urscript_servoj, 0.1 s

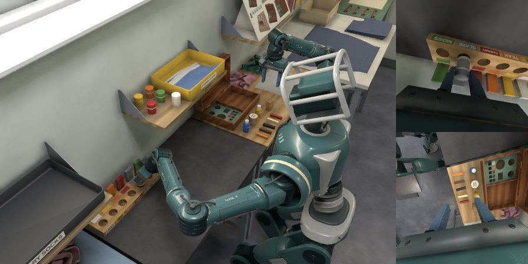R joints 135 69 -94 116 -57 116 -35, 311 -304 1082, 0 -1 -100, 100 -1 0, 58. L joints 93 60 -96 100 66 -61 47, 583 310 877, 57 0 -82, 0 100 0, 32. Torso joints 285. Base. Camera -134 1045 1958, 40 -65 -65, -85 -52 0
servoj([2.3536, 1.2006, -1.6402, 2.0330, -0.9909, 2.0177, -0.6091]) # right
rq_move(120) # right
servoj([1.6251, 1.0483, -1.6787, 1.7500, 1.1492, -1.0570, 0.8278]) # left
rq_move(181) # left
set_torso([0.285])
set_base([0.000, 0.000, 0.0000])

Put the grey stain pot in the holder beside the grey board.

servoj([1.6233, 1.0400, -1.6812, 1.7453, 1.1449, -1.0626, 0.8296]) # left
rq_move(204) # left
